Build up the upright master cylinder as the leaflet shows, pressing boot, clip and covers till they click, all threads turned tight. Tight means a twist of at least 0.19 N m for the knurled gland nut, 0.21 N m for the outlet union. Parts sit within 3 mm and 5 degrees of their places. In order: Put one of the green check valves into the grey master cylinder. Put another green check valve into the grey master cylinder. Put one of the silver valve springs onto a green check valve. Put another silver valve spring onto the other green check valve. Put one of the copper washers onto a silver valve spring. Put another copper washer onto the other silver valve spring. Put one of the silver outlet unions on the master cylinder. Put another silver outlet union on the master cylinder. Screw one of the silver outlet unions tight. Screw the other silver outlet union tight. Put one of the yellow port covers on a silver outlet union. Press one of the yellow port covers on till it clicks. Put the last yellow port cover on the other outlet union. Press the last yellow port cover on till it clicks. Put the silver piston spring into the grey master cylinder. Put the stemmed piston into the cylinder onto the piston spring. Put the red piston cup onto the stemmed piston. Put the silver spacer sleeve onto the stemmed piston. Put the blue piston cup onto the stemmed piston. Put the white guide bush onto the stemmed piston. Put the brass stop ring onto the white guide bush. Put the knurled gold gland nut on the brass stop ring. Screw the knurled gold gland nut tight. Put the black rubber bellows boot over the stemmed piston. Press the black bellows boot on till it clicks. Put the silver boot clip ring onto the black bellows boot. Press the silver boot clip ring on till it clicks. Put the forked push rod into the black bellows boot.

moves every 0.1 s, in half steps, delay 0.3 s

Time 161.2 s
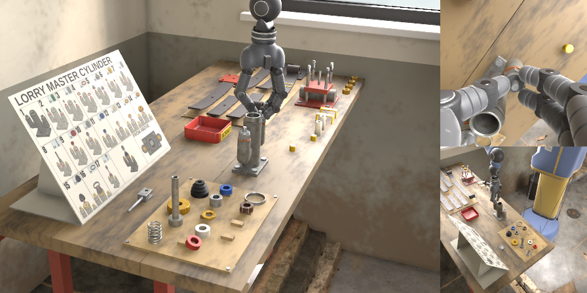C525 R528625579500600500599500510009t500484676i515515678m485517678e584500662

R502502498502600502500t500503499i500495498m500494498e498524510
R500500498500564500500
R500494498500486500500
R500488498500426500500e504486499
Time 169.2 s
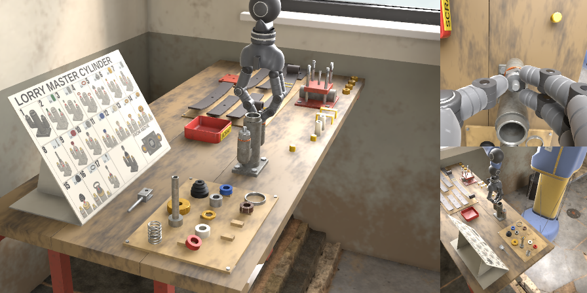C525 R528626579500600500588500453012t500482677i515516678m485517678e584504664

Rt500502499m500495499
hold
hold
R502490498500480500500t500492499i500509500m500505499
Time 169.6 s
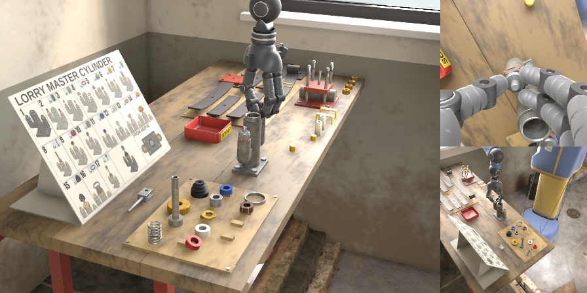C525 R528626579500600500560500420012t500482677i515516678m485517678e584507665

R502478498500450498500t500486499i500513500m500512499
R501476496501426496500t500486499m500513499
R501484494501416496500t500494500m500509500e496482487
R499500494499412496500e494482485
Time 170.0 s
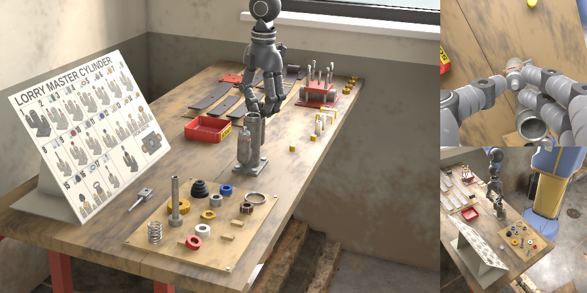C525 R528625579500600500568500427018t500478677i515520678m485518678e584506665

R501516496499412494500
R500526498499418494500
R500528498499424496500
R502520498498446498500
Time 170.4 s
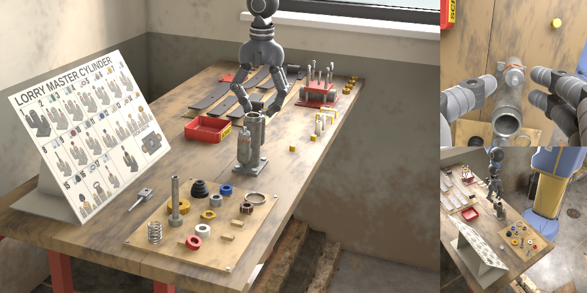C525 R528624578503600500598498480038t500469676i515529678m485529678e584502662

R504508499498476500500
R502498498500494500500
hold
Ri500499500
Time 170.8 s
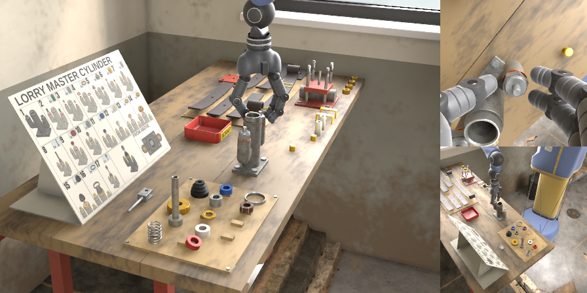C525 R528629579505600501596495527037t500469676i515529678m485529678e581503660

Rt500504500i500495500m500496500
hold
Rt500504500i500495500m500496500
Rt500504500i500495500m500496500
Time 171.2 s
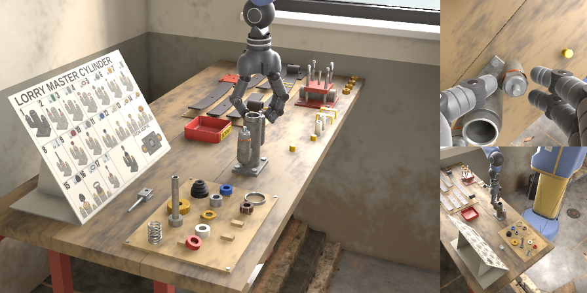C525 R528629578505600501596495528037t500469676i515528678m485529678e581503660

Rt500504500i500495500m500496500
Rt500504500i500495500m500496500
Rt500504500i500495500m500496500
Rt500501500i500499500m500501500
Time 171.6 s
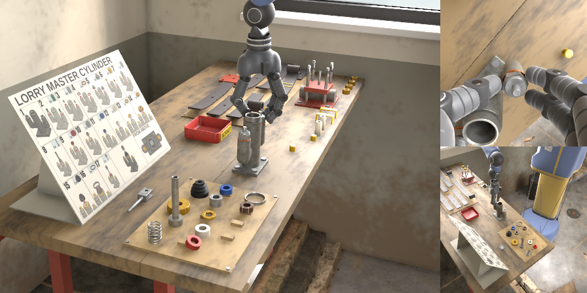C525 R528629579505600501596495527026t500475676i515522678m485524678e581503660

Rt500511496i500491497m500492498
Rt500521491i500484493m500484494
Rt500527487i500478490m500478491
Ri500480491
R503496496500510500500t500526488i500479492m500479492e502500502
R503496496500524500500
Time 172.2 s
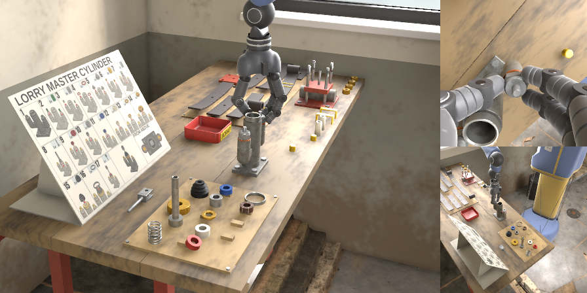C525 R528629579505600501596495527018t500479676i515518678m485521677e581503660

R502496498500532502500
R502496498500536502500
R502496498500538500500
R503496496500538500500
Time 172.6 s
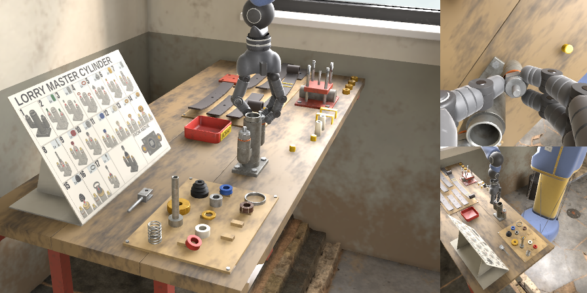C525 R528629579505600501599495516017t500479675i515517678m485521677e581503660

R503496496500536502500
R503496496502536502500e503508509
R502496498502536500500
R503496496500536500500
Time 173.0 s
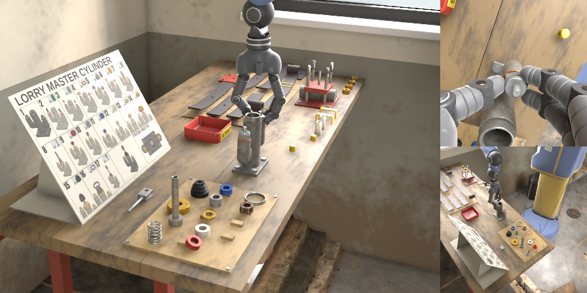C525 R528629579505600499599495489017t500479676i515517678m485521677e582505662

R502496498500536500500
R502496498500536502500
R503496496500536502500e505508509
R502496498500538502500
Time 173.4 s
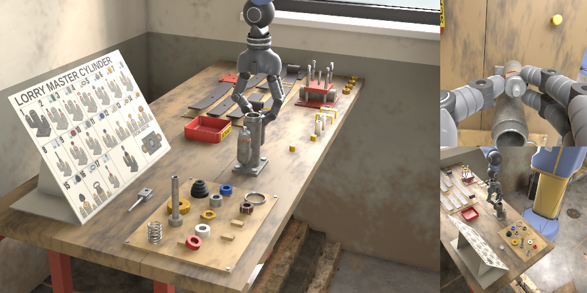C525 R528629579505600498593495463017t500479676i515517678m485521677e582507663

R502496498500538500500
R502496498500536500500
R502496498502526500500
R501496496502514502500
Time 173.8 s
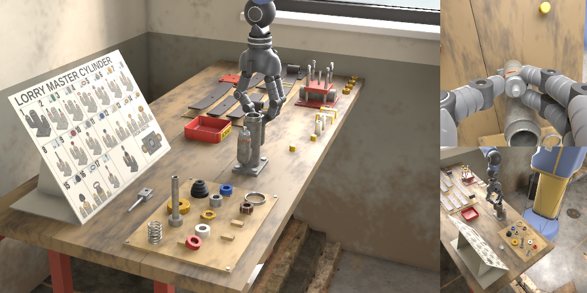C525 R528629579504600497580495440017t500479676i515516678m485521677e583508665

R501496496
hold
R500496498500500500500t500525489i500482492
Rt500512496i500491497m500490497
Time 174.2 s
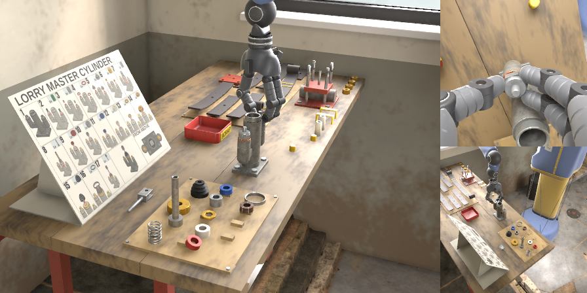C525 R528629579503600497569495428017t500479676i515516677m485521677e584510666

Rt500499500i500500501m500500501
Rt500498500i500502500m500501500
Rt500498500i500503500m500502500
Rt500497499i500504499m500503499
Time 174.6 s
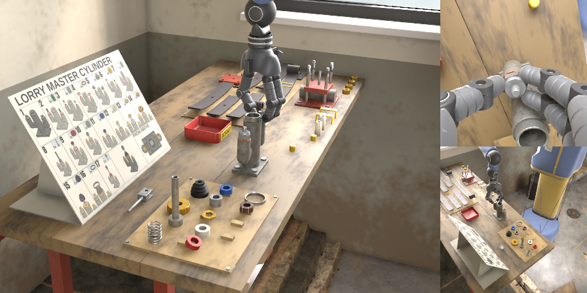C525 R528629579503600496569495428018t500479676i515516678m485521678e584510666

R501498496t500493500i500511500m500507500
Rt500494501i500512500m500507500
Rm500503500
Ri500503500
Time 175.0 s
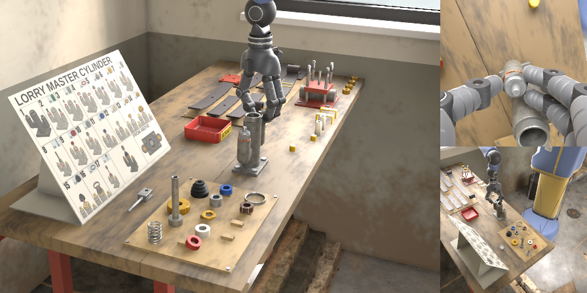C525 R528629579503600496569495428025t500475676i515520678m485525678e584510666

Ri500499500
hold
hold
R502498498500470500500e497492493
R501498496500440500500
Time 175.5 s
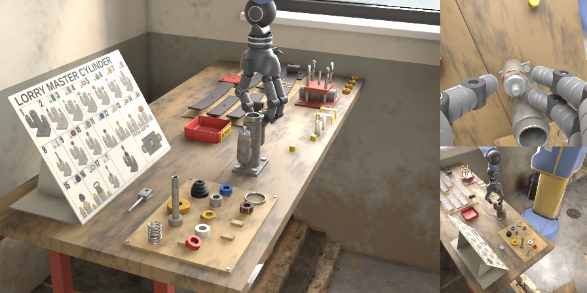C525 R528629579503600497569495428037t500470677i515530678m485529678e584510666

R501496496500428500500
R501496496500428498500
R501496496500426498500e493482483
R501496494500426500500
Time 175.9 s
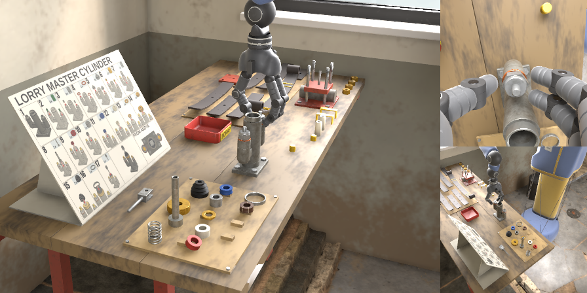C525 R528629579504600497586495450037t500470677i515529678m485529678e583508665

R503496496500428500500
R503496496500432500500e496484487
R502498498500458498500
R502496498500484500500
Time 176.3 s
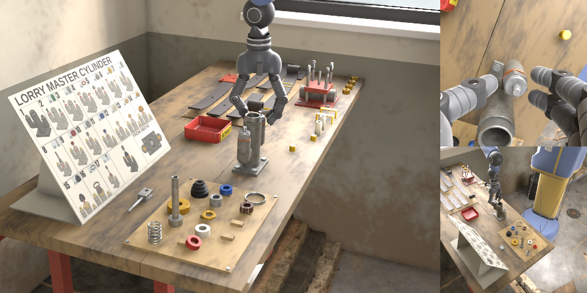C525 R528629578505600500600495502037t500470677i515529678m485529678e582504661

R502498498500498500500
hold
Rt500505500i500496500m500496500
Ri500495500
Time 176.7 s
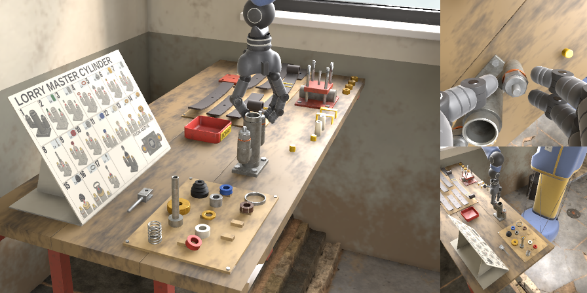C525 R528629578505600501596495528037t500470677i515529678m485529678e581502659

Rt500505500i500495500m500496500
Rt500505500i500495500m500496500
Rt500505500i500495500m500496500
Rt500505500i500495500m500496500
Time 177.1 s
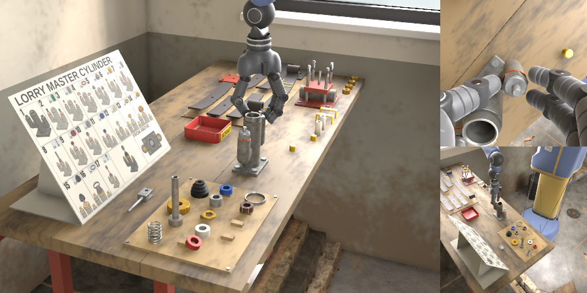C525 R528629578505600501596495528029t500474677i515525678m485526678e581502659

Rt500500499i500495500m500496500
Rt500506498i500497499m500497499
Rt500517493i500489496m500489496
Rt500527488i500482492m500482493
R502496498500502500500t500529486i500480491m500479491
R502496498500516500500i500480492
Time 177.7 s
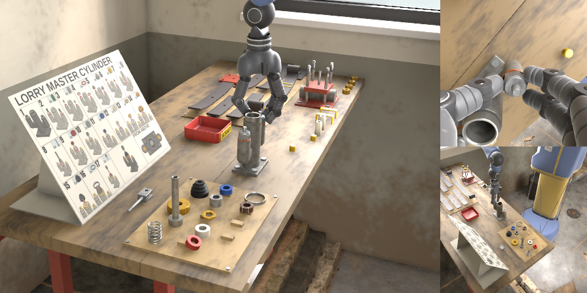C525 R528629578505600501596495527021t500478677i515520678m485522678e581502659

R502496498500528502500m500479492
R502494498500536502500
R502494498502538500500
R502496498502538500500
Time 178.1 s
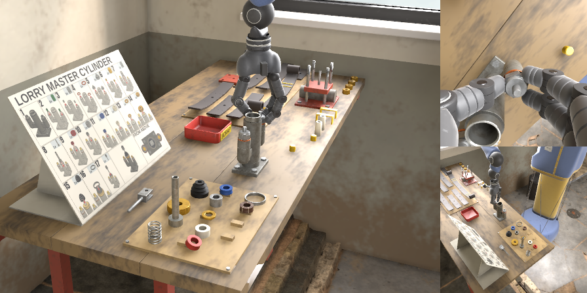C525 R528629579505600501598495520017t500480676i515518677m485521677e581502660

R503496496500536500500
R505494497500528500500
R505496497500520500500
R503496496500514500500
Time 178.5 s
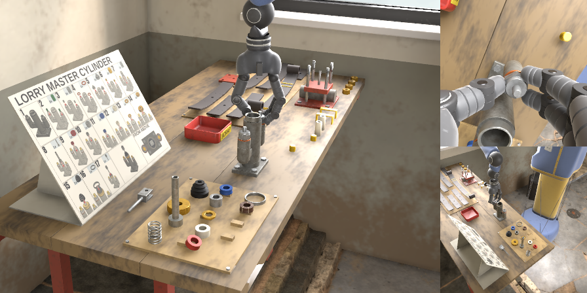C525 R528629579505600500600495494016t500480676i515517677m485521677e582505661

R503496494500514500500e502498502
R503496494500514500500
R503496494500514500500
R503496494500514500500
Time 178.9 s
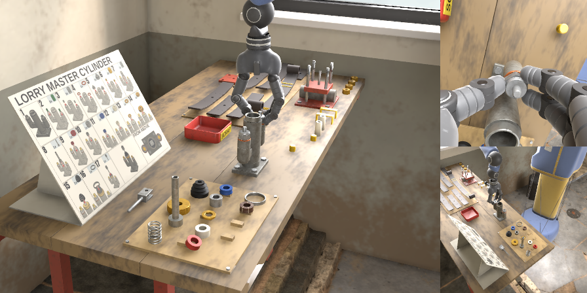C525 R528629579505600499598495481016t500480676i515517677m485521677e582506663

R502498498500496500500
R503498496500492500500
hold
hold
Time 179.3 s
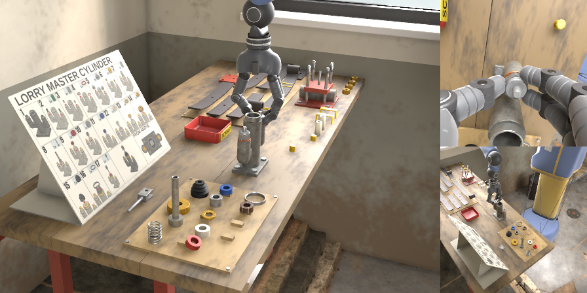C525 R528629579505600498597495475016t500480676i515516677m485521677e583506663

hold
R502498498500500500500
hold
Rt500527488i500483493m500478491
hold
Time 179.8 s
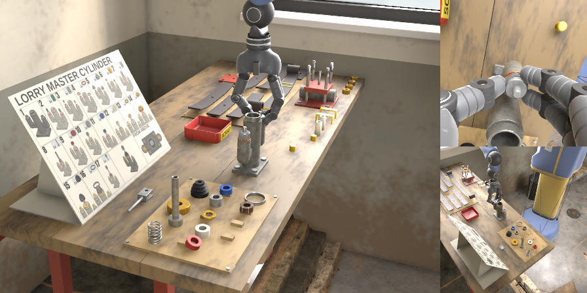C525 R528629579505600498597495478016t500480676i515517677m485521677e582506663

R502498498500500500500
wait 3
Rt500522490i500486494m500482493
Rt500508497i500495498m500493498
Rt500499500i500501500m500501500
Rt500498500i500502500m500502500
Rt500497500i500503500m500502500
Rt500497500i500504500m500503500
Rt500492500i500512501m500507500
